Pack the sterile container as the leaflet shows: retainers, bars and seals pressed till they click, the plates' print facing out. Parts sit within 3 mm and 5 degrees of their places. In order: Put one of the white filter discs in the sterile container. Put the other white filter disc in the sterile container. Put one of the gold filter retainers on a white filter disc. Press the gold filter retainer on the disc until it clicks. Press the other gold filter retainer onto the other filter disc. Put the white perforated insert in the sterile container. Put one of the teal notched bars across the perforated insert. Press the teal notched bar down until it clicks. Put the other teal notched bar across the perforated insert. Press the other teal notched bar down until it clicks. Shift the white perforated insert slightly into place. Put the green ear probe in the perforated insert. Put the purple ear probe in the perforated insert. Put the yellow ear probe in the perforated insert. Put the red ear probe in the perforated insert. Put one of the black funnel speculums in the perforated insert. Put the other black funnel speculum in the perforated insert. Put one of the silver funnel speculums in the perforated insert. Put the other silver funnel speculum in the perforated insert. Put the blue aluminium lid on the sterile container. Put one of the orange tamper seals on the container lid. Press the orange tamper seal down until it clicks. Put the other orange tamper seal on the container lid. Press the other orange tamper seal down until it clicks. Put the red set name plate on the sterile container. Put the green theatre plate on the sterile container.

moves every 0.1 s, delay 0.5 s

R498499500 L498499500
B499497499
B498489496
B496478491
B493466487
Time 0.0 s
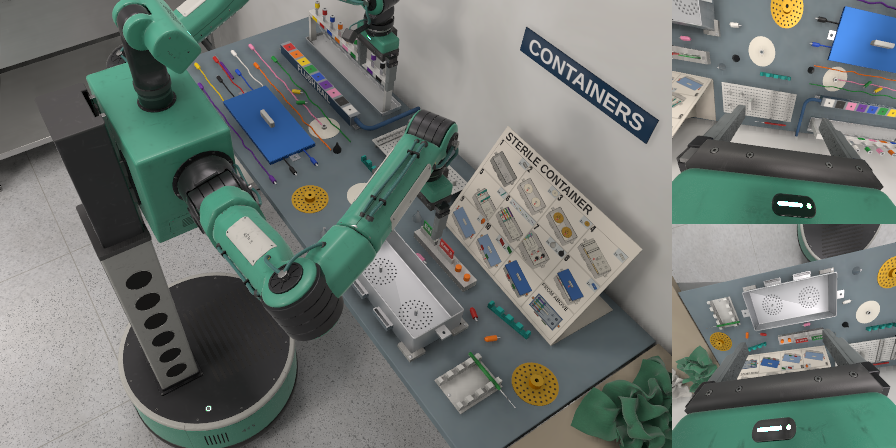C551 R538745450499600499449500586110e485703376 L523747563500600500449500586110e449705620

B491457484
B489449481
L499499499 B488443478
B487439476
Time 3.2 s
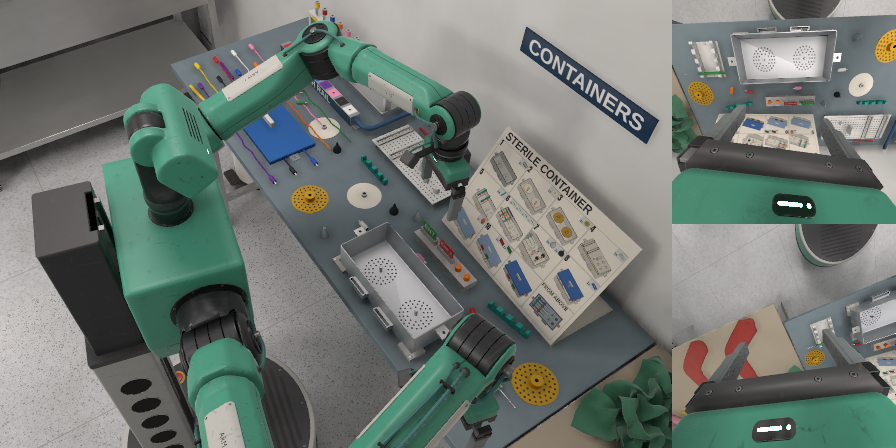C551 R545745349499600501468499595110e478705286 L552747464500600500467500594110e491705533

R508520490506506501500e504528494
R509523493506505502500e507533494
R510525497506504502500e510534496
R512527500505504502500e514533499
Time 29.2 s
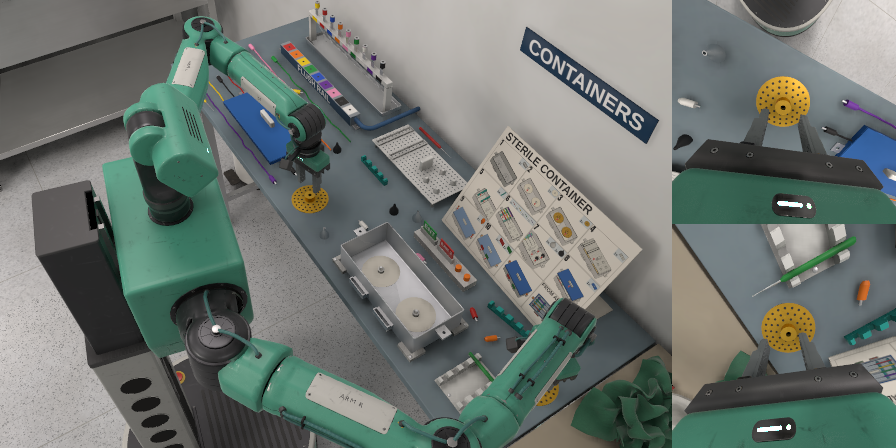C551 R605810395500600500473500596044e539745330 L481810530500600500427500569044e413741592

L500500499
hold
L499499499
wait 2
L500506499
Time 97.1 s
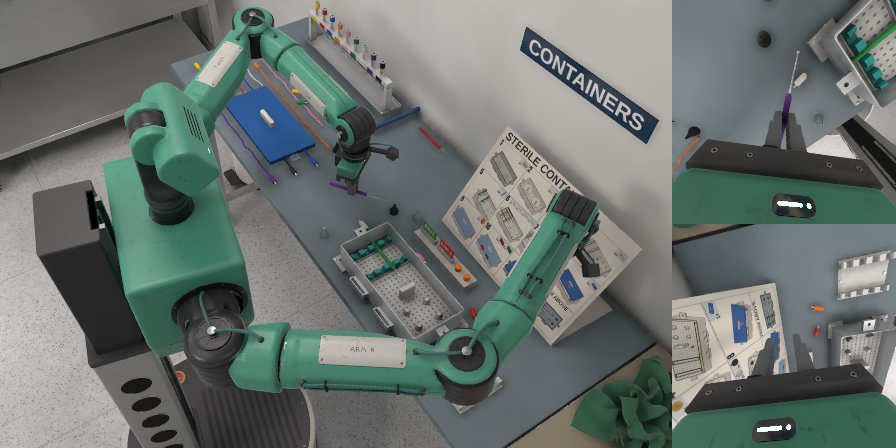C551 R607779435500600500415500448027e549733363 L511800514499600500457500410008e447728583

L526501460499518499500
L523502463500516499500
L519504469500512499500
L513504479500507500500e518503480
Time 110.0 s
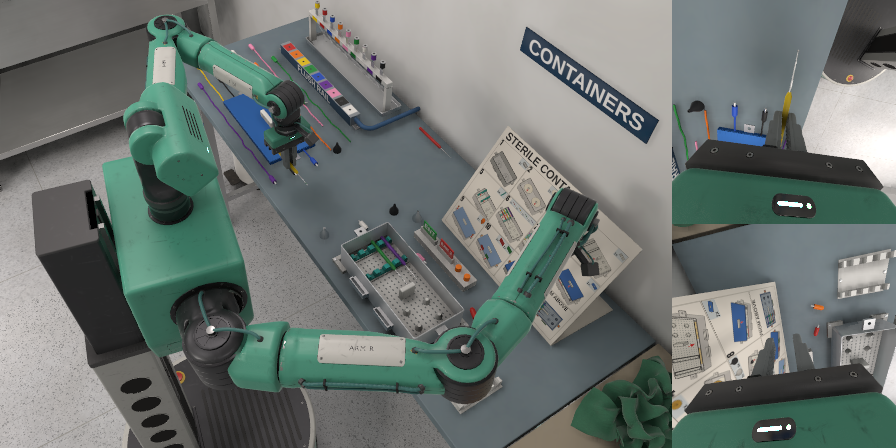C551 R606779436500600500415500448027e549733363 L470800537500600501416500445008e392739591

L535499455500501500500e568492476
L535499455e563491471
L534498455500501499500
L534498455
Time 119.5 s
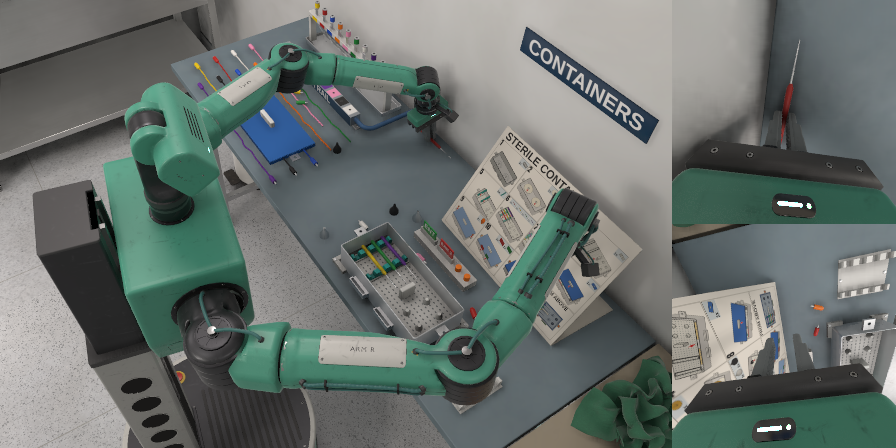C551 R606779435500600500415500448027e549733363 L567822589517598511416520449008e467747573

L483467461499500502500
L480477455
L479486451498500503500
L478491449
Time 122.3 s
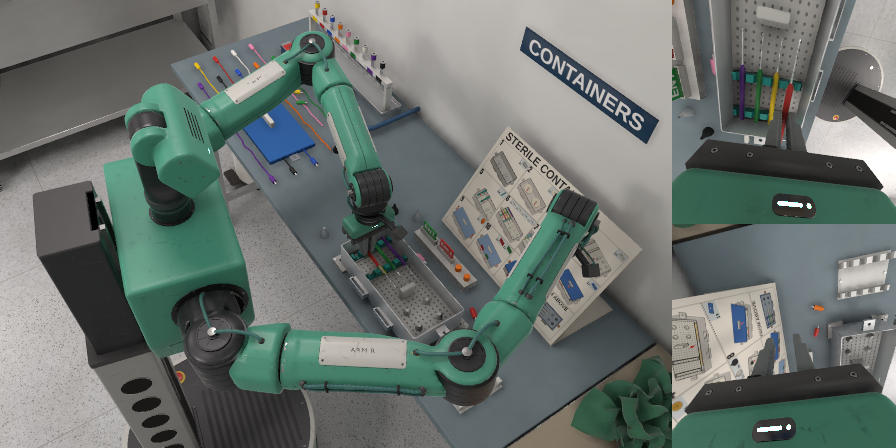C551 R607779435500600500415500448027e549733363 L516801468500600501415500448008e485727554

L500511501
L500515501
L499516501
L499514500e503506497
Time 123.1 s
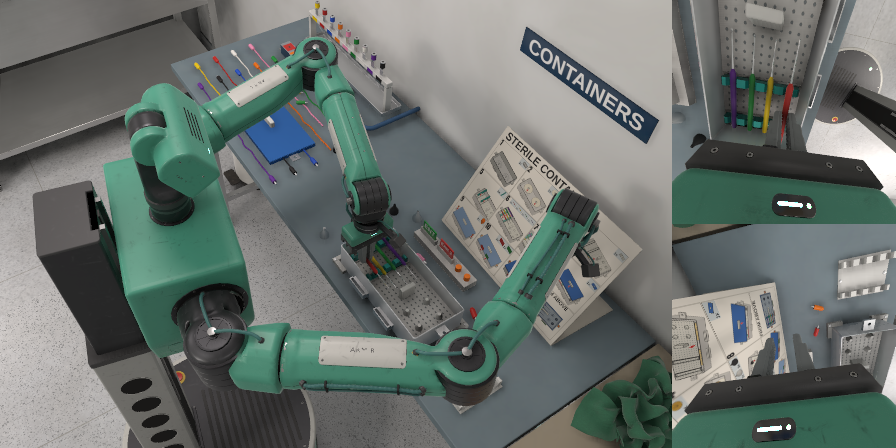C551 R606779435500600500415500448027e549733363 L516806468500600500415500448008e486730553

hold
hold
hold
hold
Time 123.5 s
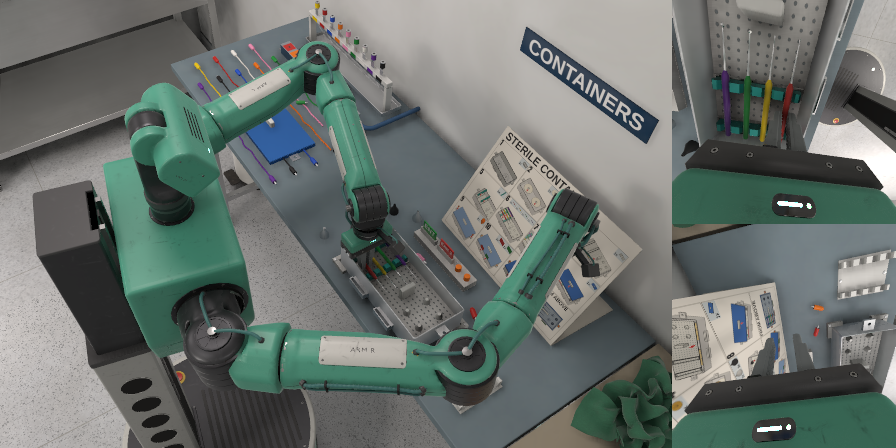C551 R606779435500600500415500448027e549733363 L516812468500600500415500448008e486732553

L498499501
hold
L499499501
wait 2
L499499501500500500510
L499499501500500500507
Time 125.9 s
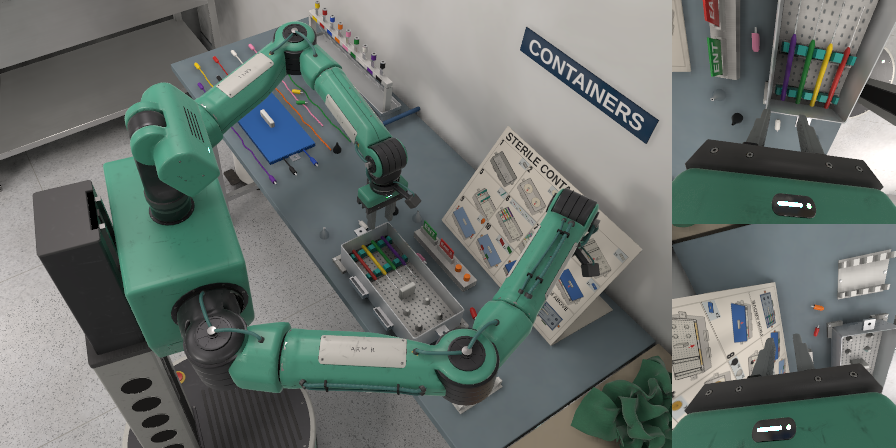C551 R606779435500600500415500448027e549733363 L525800491499600500414499448040e472727567

L502517507
L500505501
hold
hold
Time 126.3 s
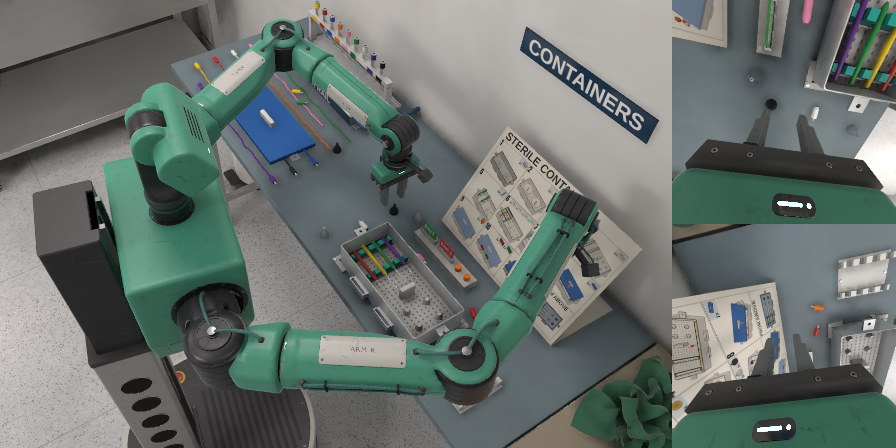C551 R606779435500600500415500448027e549733363 L535804514500600500415500448040e465731574

hold
hold
hold
L499499499
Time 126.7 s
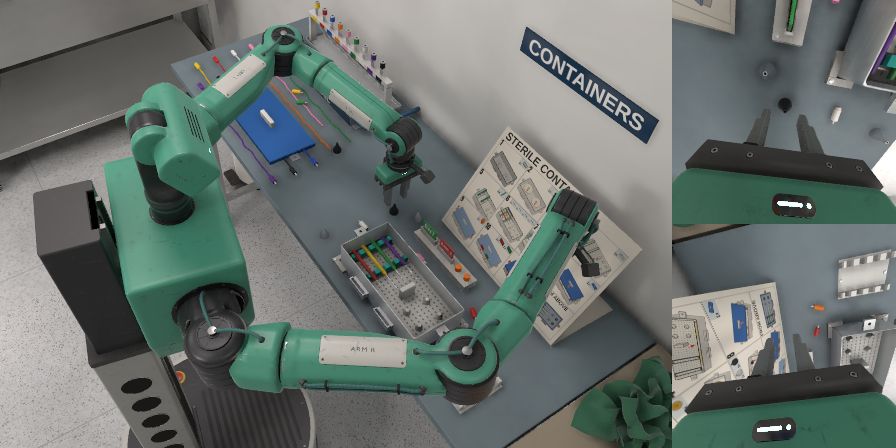C551 R607779435500600500415500448027e549733363 L537811519500600500415500448040e464735574

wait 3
L500506499
L500513498e505504497
L499517498
L499517499
L499516500
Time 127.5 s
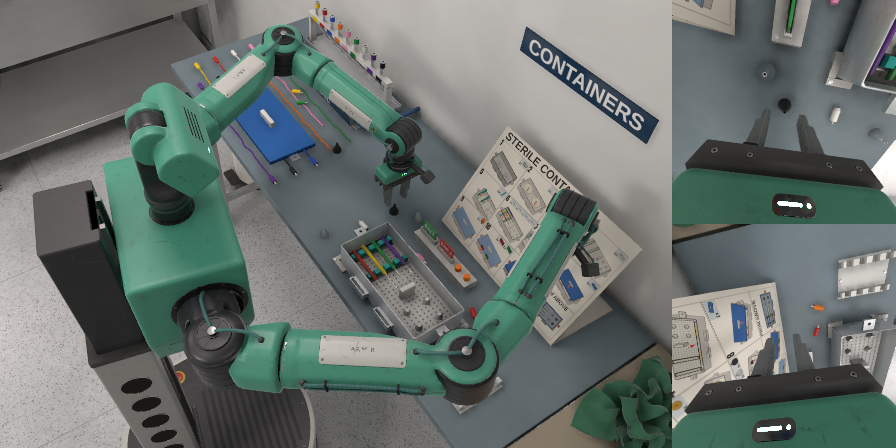C551 R606779435500600500415500448027e549733363 L537811519500600500415500448040e464735574

L499513500
L499509500
L499505500
L499502500
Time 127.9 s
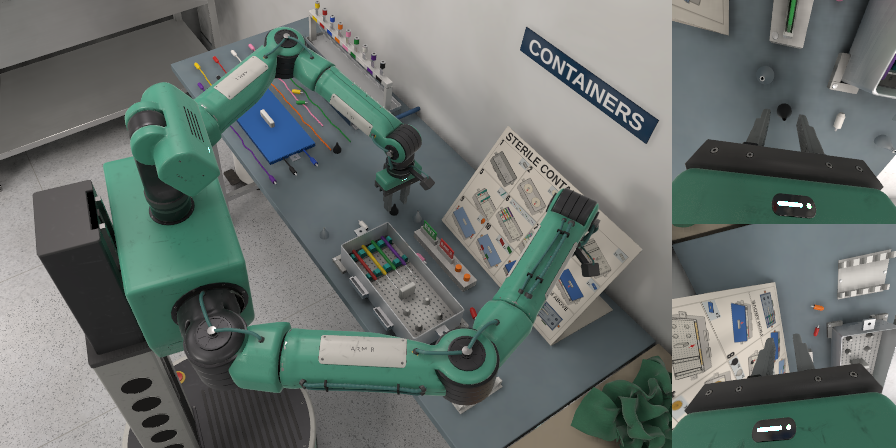C551 R606779435500600500415500448027e549733363 L537817518500600500415500448040e465736574

hold
hold
L499499500500500500460
hold
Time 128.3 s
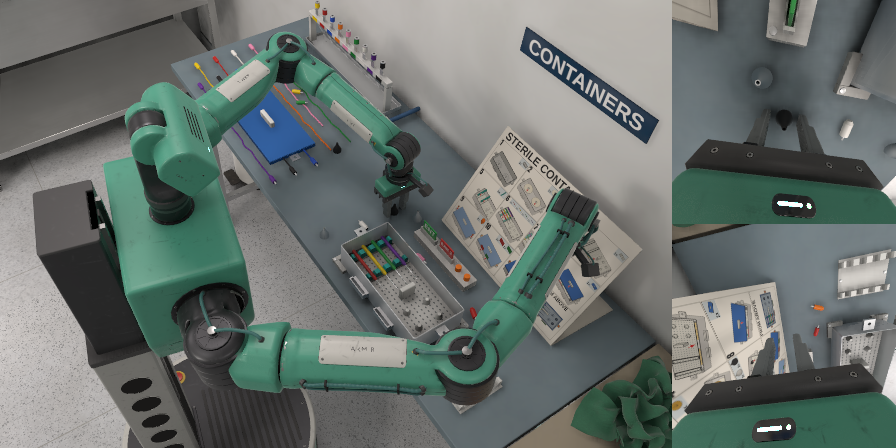C551 R606779435500600500415500448027e549733363 L537822519500600500415500448040e466739573

hold
hold
L499496500
L499492500
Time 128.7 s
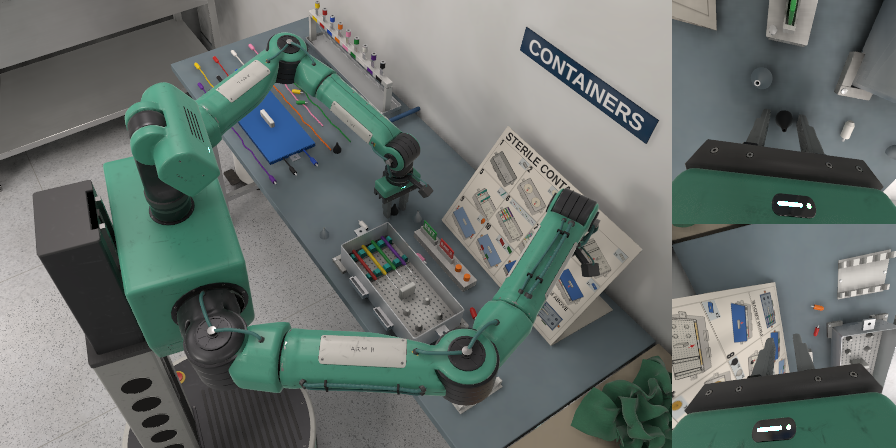C551 R606779435500600500415500448027e549733363 L537823519500600500415500448040e466740573

L500482497
L500468493
L503460484
L506461471
L508469460e525483478
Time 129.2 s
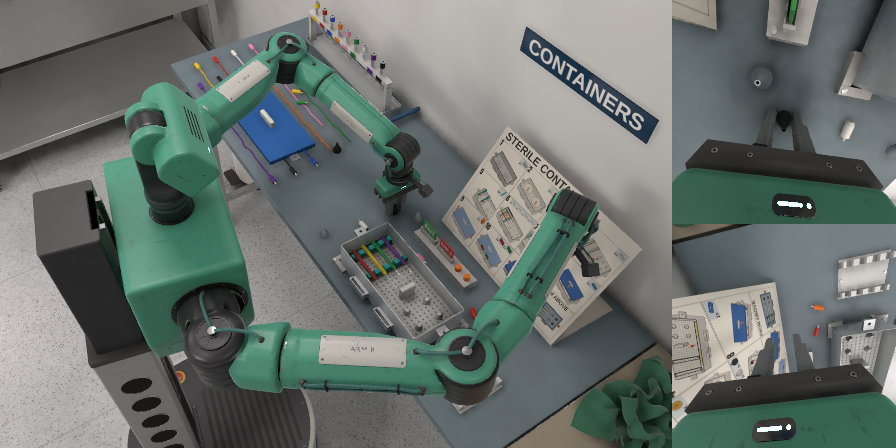C551 R606779435500600500415500448027e549733363 L537822519500600500415500448024e466740573

L510477452
L511485449
L512492448
L512496447
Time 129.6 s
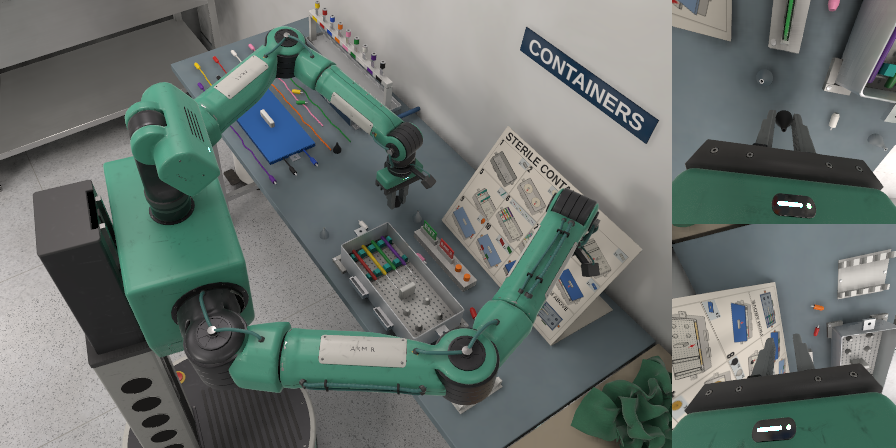C551 R606779435500600500415500448027e549733363 L538811516500600500415500447024e466735573

L511498447
L511499447500501500500
L512499447e528501457
L512499447e525501456
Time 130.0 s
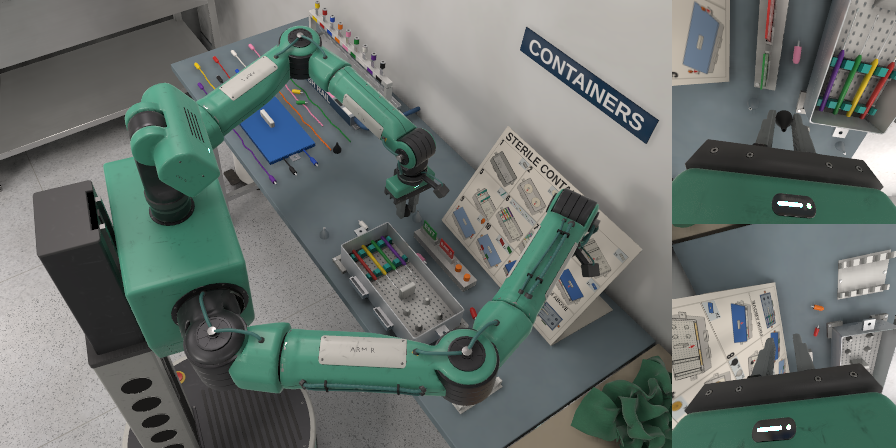C551 R607779435500600500415500448027e549733363 L542800496500600500415500448024e478729562

L511499448e523503455
L511500448e521505453
L512501448
L510503452
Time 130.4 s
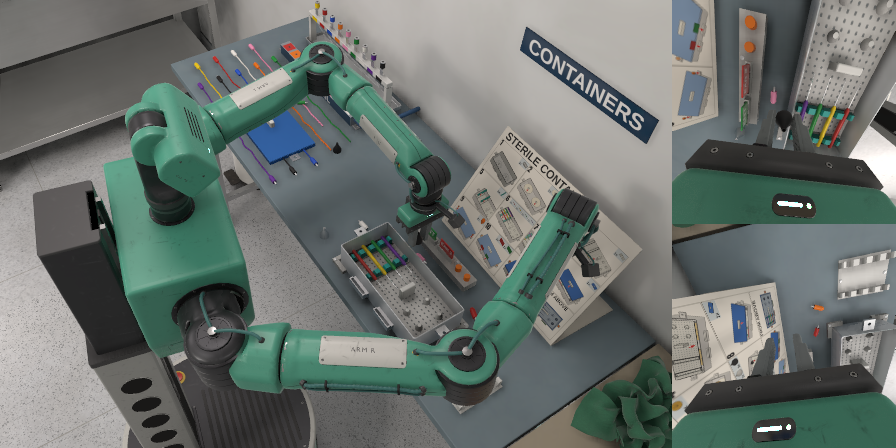C551 R607779435500600500415500448027e549733363 L548800474499600500415500448024e491729546

L508505461
L505504476
L501501491
L499499499
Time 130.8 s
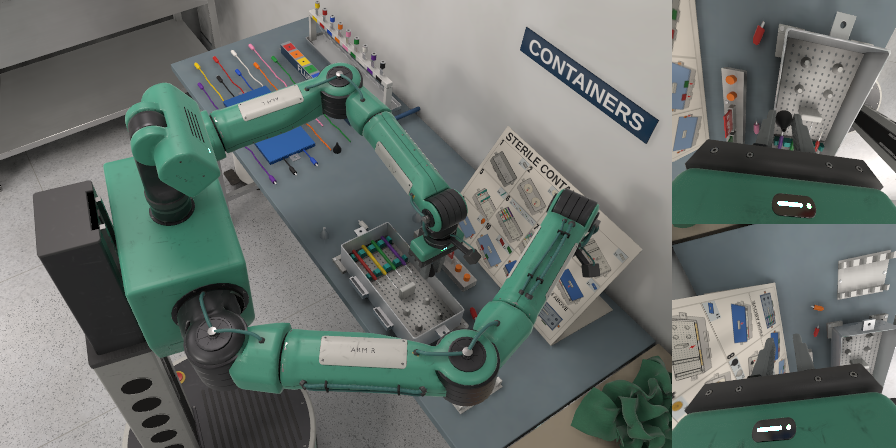C551 R607779435500600500415500448027e549733363 L552800454499600501414500448024e501729526

hold
hold
hold
hold
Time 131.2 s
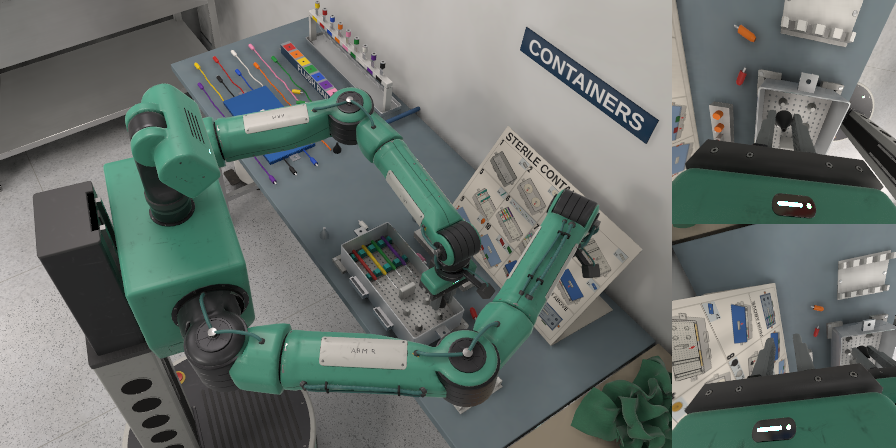C551 R607779435500600501415500448027e549733363 L557802434499600501414500448024e505732510

L498499502
hold
hold
hold
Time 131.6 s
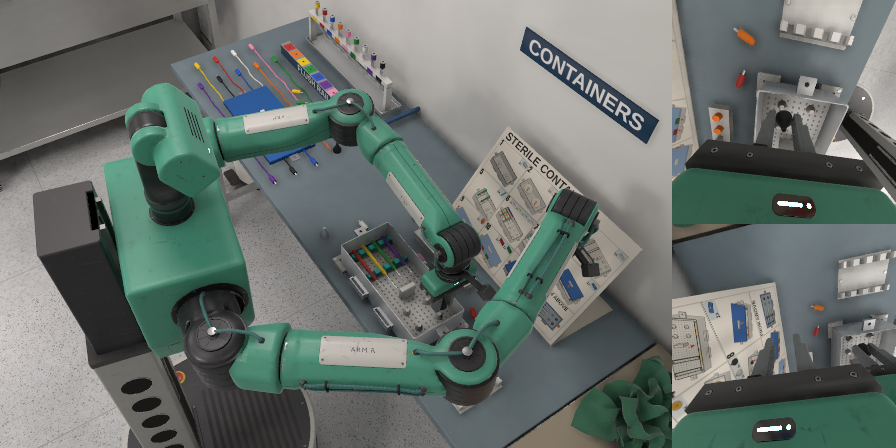C551 R606779435500600500415500448027e549733363 L557802433500600500414500448024e505732510

L499505502
L500510502
L500513502
L499514501
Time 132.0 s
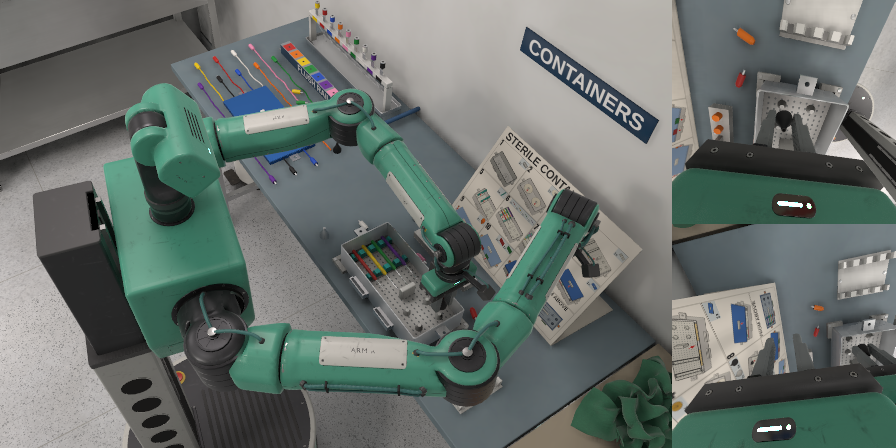C551 R607779435500600500415500448027e549733363 L557802433500600500414500448024e505732510

L499515501
L499515501
L499514500
L498512500
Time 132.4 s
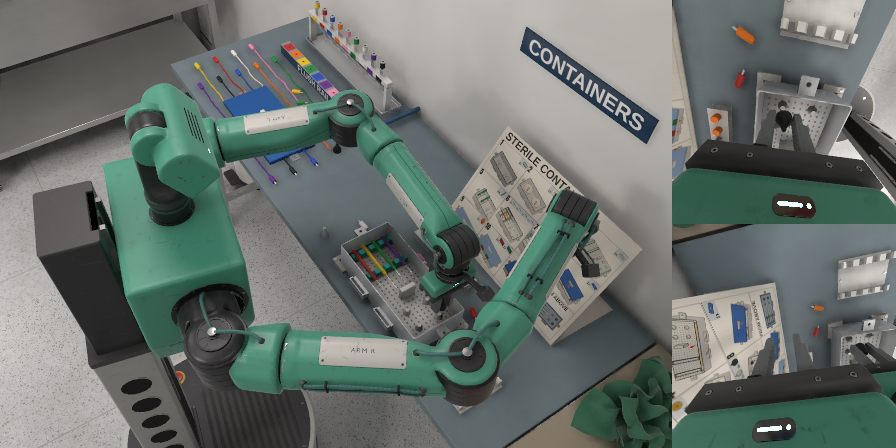C551 R607779435500600500415500448027e549733363 L557804434500600500414500448024e505733510

L499508501
L499504501
hold
hold
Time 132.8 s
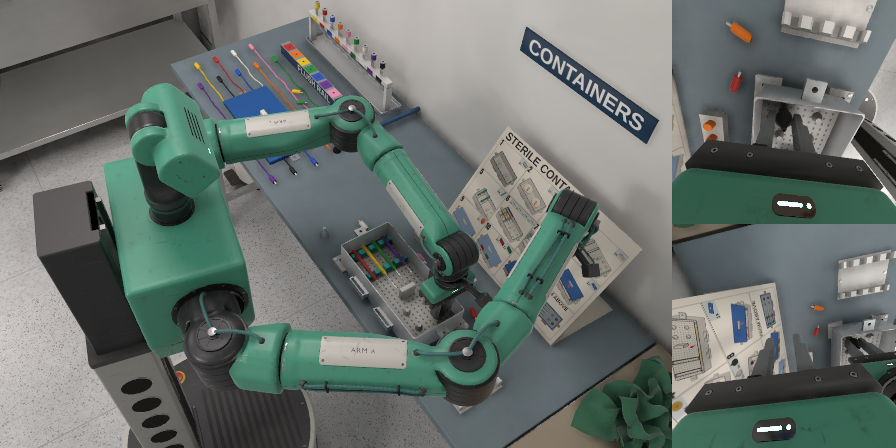C551 R607779435500600500415500448027e549733363 L557811434500600500414500448024e506737510

hold
L499499500500500500510
L499499500500500500509
hold
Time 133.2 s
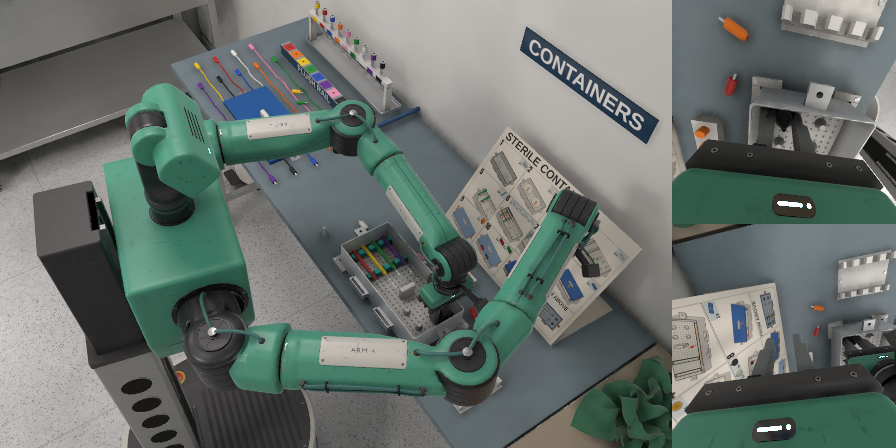C551 R607779435500600500415500448027e549733363 L557815434500600500414500448024e506739510

L498499501
L498496501
L499491501
L499486500
L499483500
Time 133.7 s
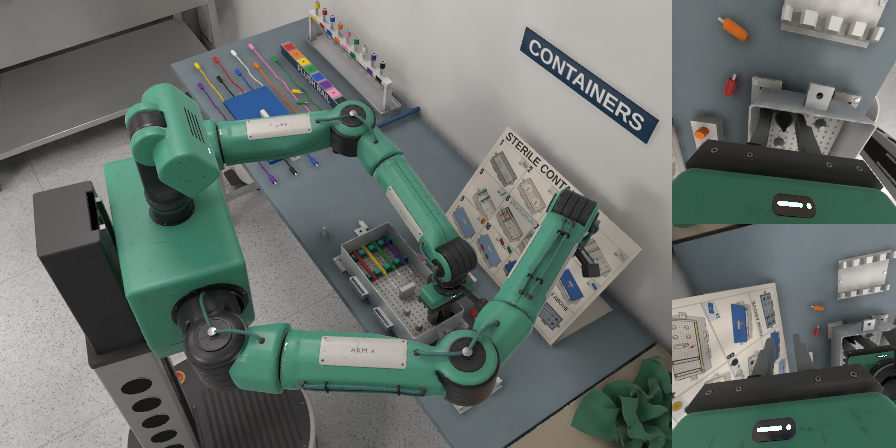C551 R607779435500600500415500448027e549733363 L557815434500600500414500448033e506739509

L494476505
L487466512
L477464522500500500507
L467473532
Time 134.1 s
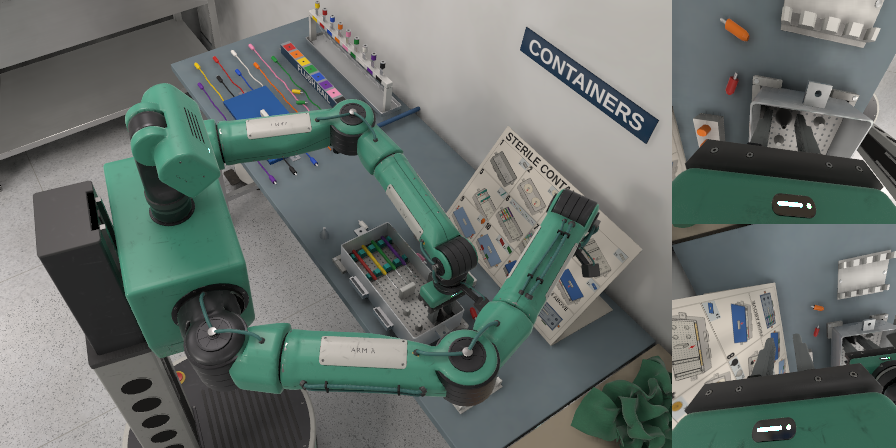C551 R607779435500600500415500448027e549733363 L557813434500600500414500448033e506739510

L461483538
L459490540
L458495540e477490545
L458498540500500500500e474493545
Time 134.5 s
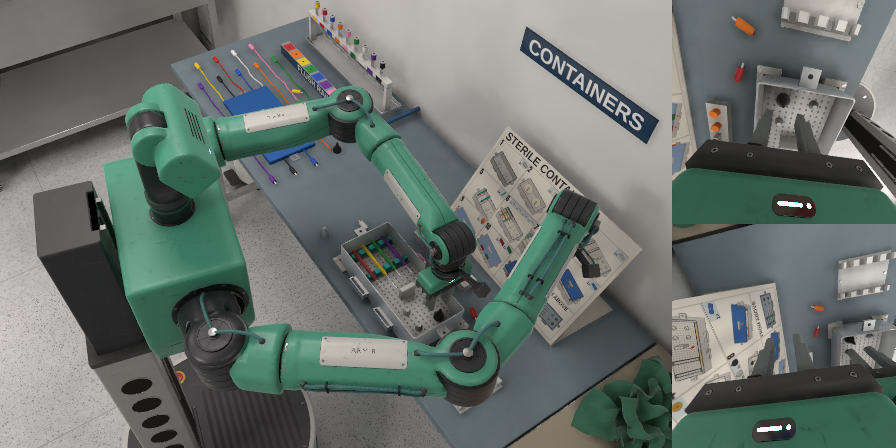C551 R607779435500600500415500448027e549733363 L554802437500600500414500448035e505733513

L458499540e472497544
L459500542e470499542
L462500544
L464501545
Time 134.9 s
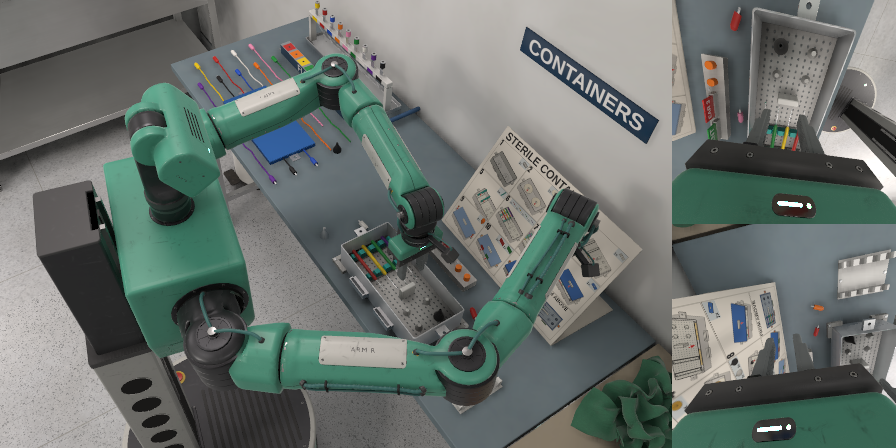C551 R606779435500600500415500448027e549733363 L538795453500600500414500448040e497726533

L466501547
L469500549
L473500550500499501500e452502536
L476500551
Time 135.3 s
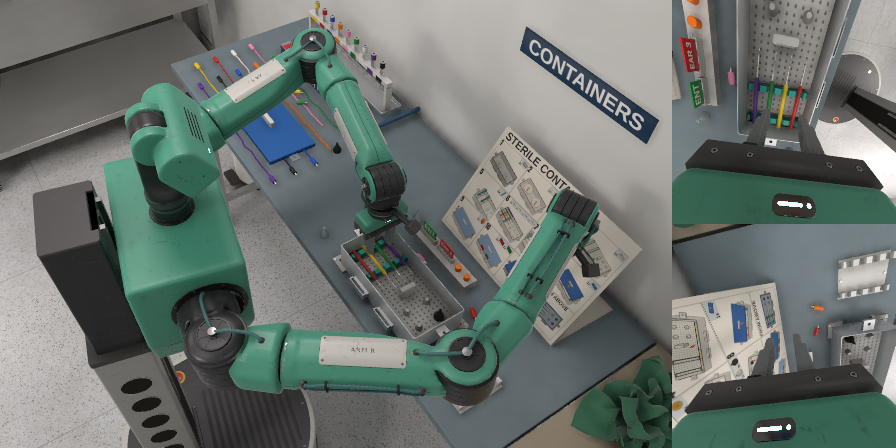C551 R607779435500600500415500448027e549733363 L522795471501600500414501448040e485723552

L480499553
L483499554
L486499555
L490500555e451508517
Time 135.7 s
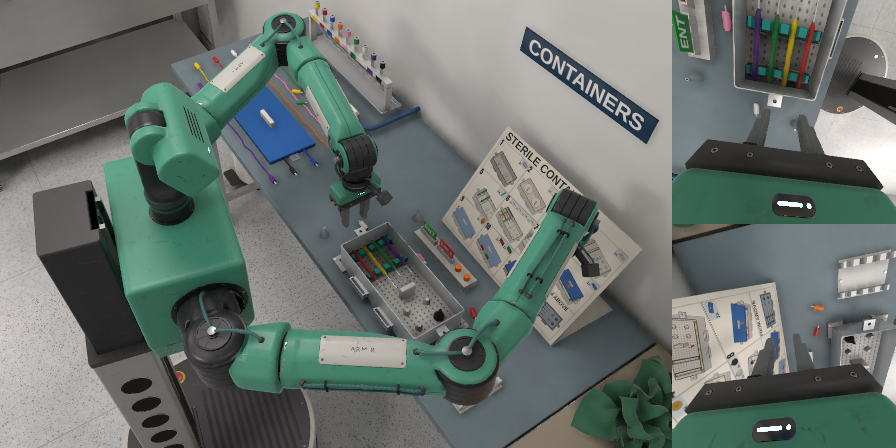C551 R606779435500600500415500448027e549733363 L508795491500600500415500448040e467724570

L494500555e457507512
L497499555e462508509
L499499555e466509507
L499500556e472508504
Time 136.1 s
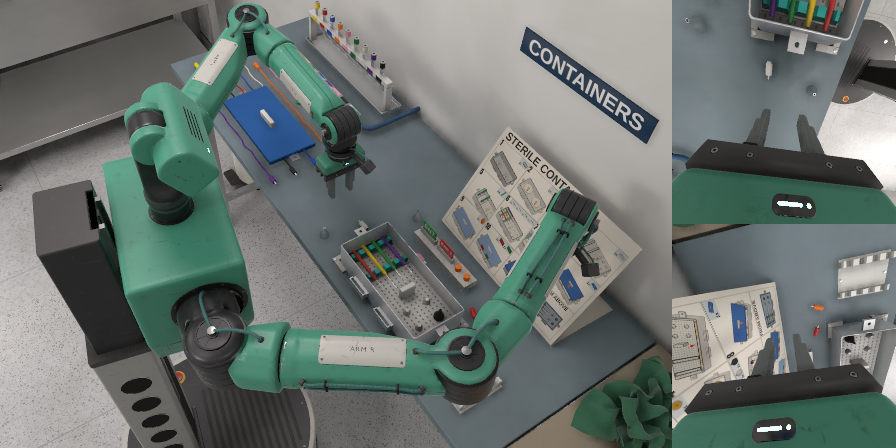C551 R606779435500600500415500448027e549733363 L501795511500600499415500448040e444727584

L499503555e475506503
L500506555e480506502
L500512552e486507501
L500520549e490508501
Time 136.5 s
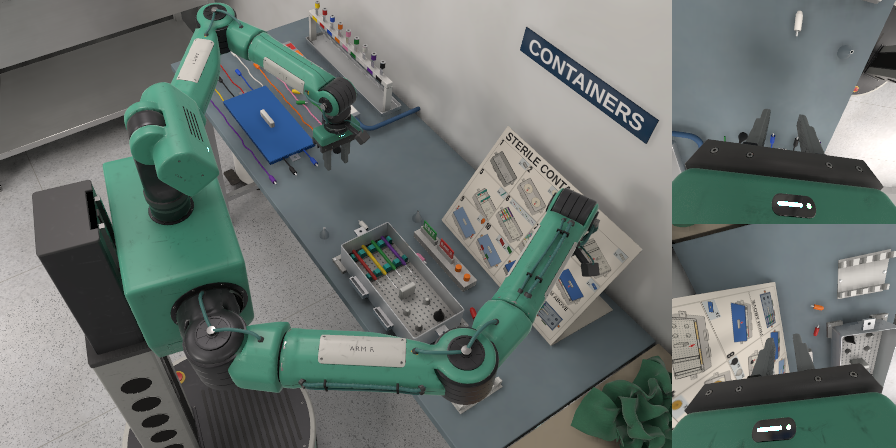C551 R606779435500600500415500448027e549733363 L499795535500600499415499448040e424730590

L500527538
L499531523
L500525509501499499500
L500511501
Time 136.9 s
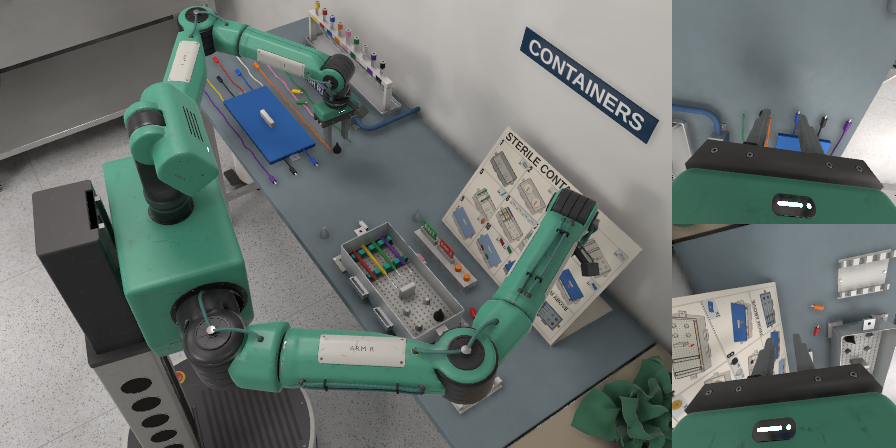C551 R606779436500600500415500448027e549733363 L499797560500600500415499448040e412734592

hold
L499498498500500500500
hold
hold
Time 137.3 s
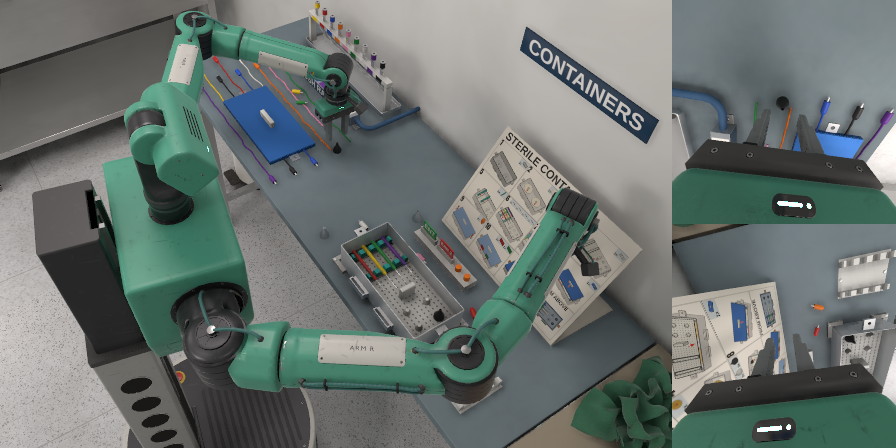C551 R606779436500600500415500448027e549733363 L499809577499600500415499447040e408737592

hold
hold
L501498497
hold
hold
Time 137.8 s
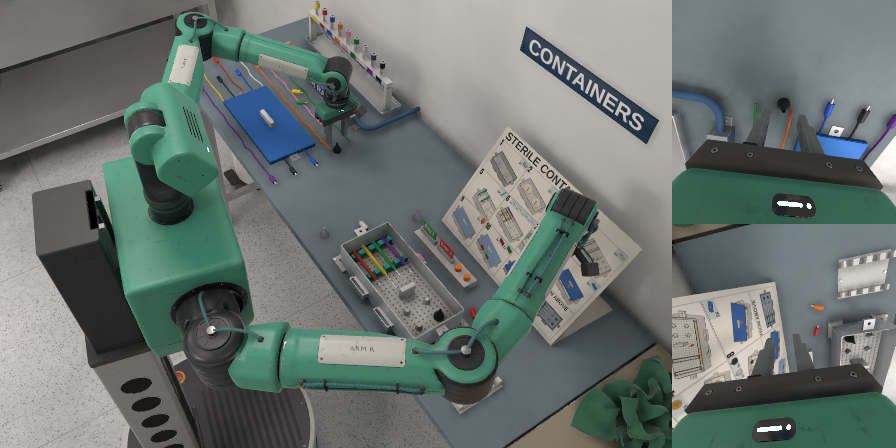C551 R606779436500600500415500448027e549733363 L499811577500600500415500447040e408738592

L499499499
hold
L499500499
L499506499
L499512500
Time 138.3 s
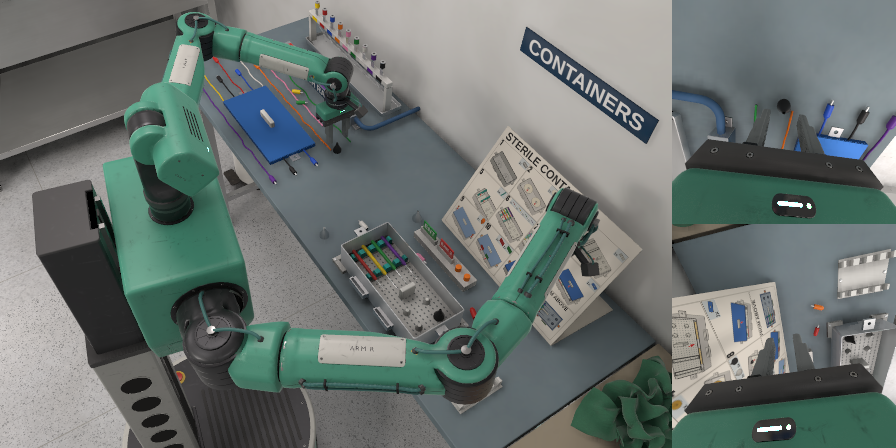C551 R606779436500600500415500448027e549733363 L500811577500600500415500447040e409738592

L500516500
L500517499
L499516499
L499513499
L499508499
L499505499
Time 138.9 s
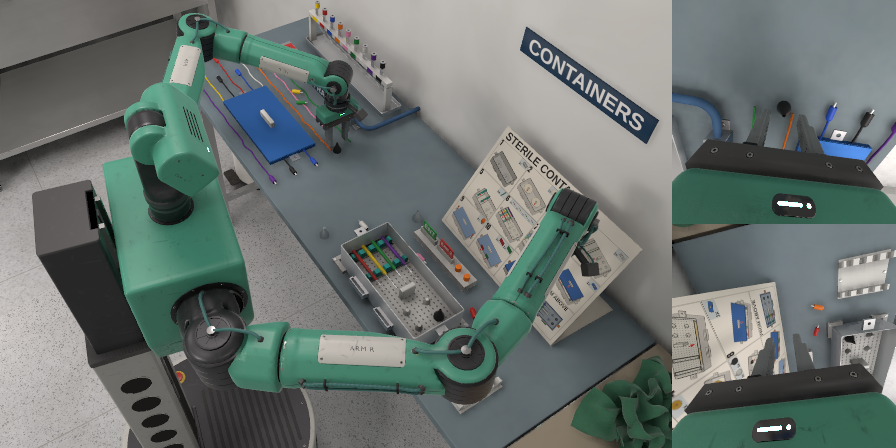C551 R606779436500600500415500448027e549733363 L499815577500600500415500447040e409739592

hold
hold
L500498499500500500460
hold
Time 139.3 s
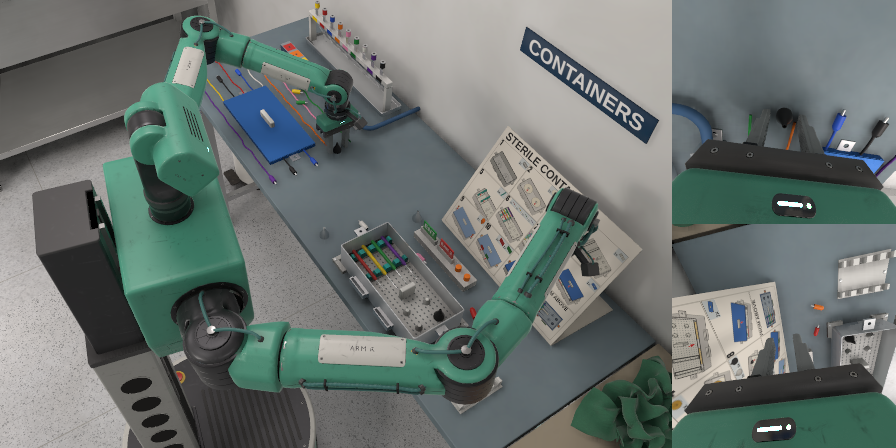C551 R606779436500600500415500448027e549733363 L500821577500600500415500447040e411741592

hold
hold
hold
L499494499
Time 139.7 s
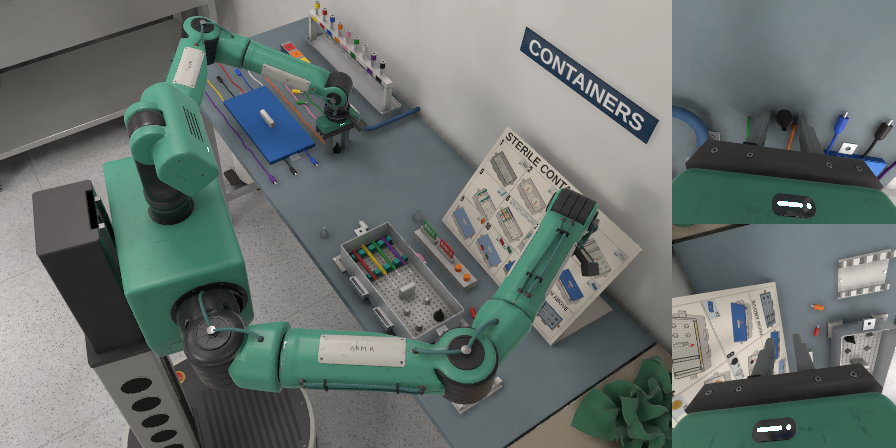C551 R606779436500600500415500448027e549733363 L499823577500600500415500447040e411741592

L500488498
L501475495e500492500
L502464490e501489500
L505460478e508487499
L509464465
